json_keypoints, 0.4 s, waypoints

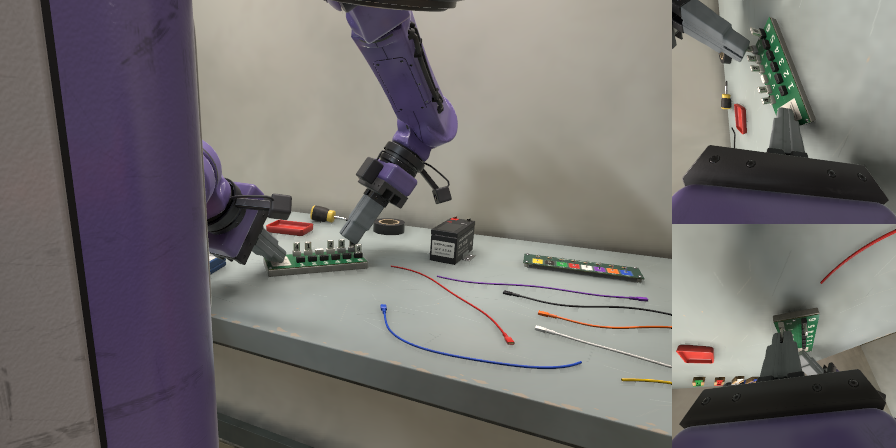R 551 -418 44, 4 57 -82, -100 7 0, 3. L 536 -289 26, 49 -59 -64, -41 50 -77, 0. Camera -106 -162 236, 92 -32 -25, -33 -95 1
{"right": {"points": [546.7, -486.5, 141.6, 562.7, -418.4, 43.5, 540.2, -416.8, 43.5]}, "left": {"points": [477.6, -217.7, 103.5, 532.3, -283.6, 18.8, 540.4, -293.5, 34.1]}}

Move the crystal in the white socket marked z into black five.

{"right": {"points": [534.0, -477.5, 170.7, 548.5, -409.1, 72.7, 528.6, -407.7, 72.8]}, "left": {"points": [479.5, -219.9, 89.1, 532.1, -283.1, 1.2, 540.6, -293.5, 16.1]}}
